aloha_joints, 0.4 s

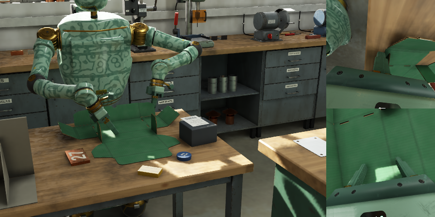R joints 66 20 -60 72 104 -85 -27, 575 -39 18, 0 54 -84, 100 -1 0, 80. L joints 73 60 -85 125 84 -75 -3, 429 195 25, 20 -26 -94, 98 1 20, 0. Torso joints 256. Base. Camera 2154 -379 644, -89 32 -32, 35 94 -2
[1.275, 1.050, -1.486, 2.187, 1.459, -1.307, -0.049, 0.00, 1.151, 0.353, -1.043, 1.255, 1.810, -1.489, -0.464, 0.73, 0.256, 0.000, 0.000, 0.000]

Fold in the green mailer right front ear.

[1.314, 0.965, -1.481, 2.076, 1.531, -1.348, -0.071, 0.10, 1.141, 0.340, -1.048, 1.235, 1.791, -1.477, -0.483, 0.73, 0.256, 0.000, 0.000, 0.000]
